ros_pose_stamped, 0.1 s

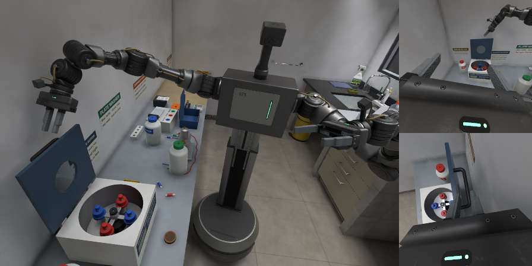R 655 -665 524, 65 3 -76, 19 -97 12, 23. L 547 158 643, 41 -91 -7, -87 -37 -32, 110. Base. Camera 1085 -26 940, -81 -20 -56, -29 96 7
right_pose: {position: {x: 0.6550, y: -0.6649, z: 0.5238}, orientation: {x: 0.932, y: 0.113, z: 0.344, w: 0.024}}
right_gripper: {position: 0.0228}
left_pose: {position: {x: 0.5467, y: 0.1576, z: 0.6431}, orientation: {x: 0.541, y: -0.491, z: 0.627, w: 0.270}}
left_gripper: {position: 0.1100}
base: {forward: 0.0000, left: 0.0000, turn_left: 0.000}

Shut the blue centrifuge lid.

right_pose: {position: {x: 0.6643, y: -0.6663, z: 0.5116}, orientation: {x: 0.932, y: 0.113, z: 0.343, w: 0.024}}
left_pose: {position: {x: 0.5470, y: 0.1576, z: 0.6430}, orientation: {x: 0.541, y: -0.491, z: 0.627, w: 0.270}}
